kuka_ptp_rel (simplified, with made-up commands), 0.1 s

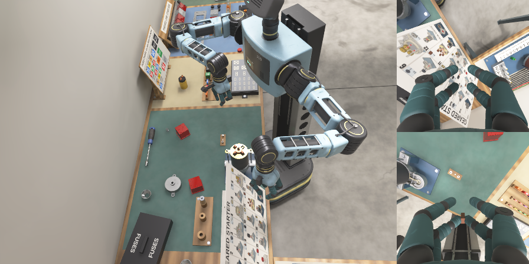R joints 93 22 -84 125 -84 94 13, 293 -9 1034, 0 0 -100, 0 -100 0, 22, tips 19 -19 131, 19 19 131, -19 9 128, -19 -9 128. L joints 126 93 -109 107 -95 107 130, 386 494 1086, 4 14 -99, -47 88 10, 15, tips 19 16 131, 19 -16 131, -19 -15 131, -19 15 131. Torso joints 724. Base. Camera 665 895 2124, -14 -58 -80, -89 43 -16

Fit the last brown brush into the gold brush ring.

R: PTP_REL {A1 0.05, A2 0.03, A3 0.05, A4 0.24, A5 0.03, A6 0.00, A7 0.22}
R: GRIP(22.0)
L: PTP_REL {A1 0.09, A2 0.22, A3 0.11, A4 0.28, A5 -0.02, A6 0.17, A7 0.06}
L: GRIP(15.0)
SET_base({forward 12.8, left 25.3, turn_left 2.34})
